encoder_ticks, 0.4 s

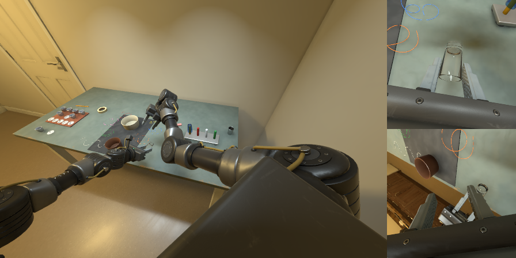R joints 55 -15 38 65 7 -104 7, 717 -183 170, 24 60 -76, -41 -65 -64, 52. L joints 74 3 -114 62 -7 -1 -94, 653 -117 64, 37 -71 -60, -89 -46 0, 35. Torso joints 785. Camera 115 -50 685, 57 -44 -70, -61 -79 0
2672,1880,2483,2784,2133,860,2125,52,2886,2083,747,2748,1966,2041,984,35,785

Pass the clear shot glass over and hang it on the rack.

2672,1880,2482,2785,2133,859,2125,52,2822,2103,798,2710,2154,2039,928,25,785
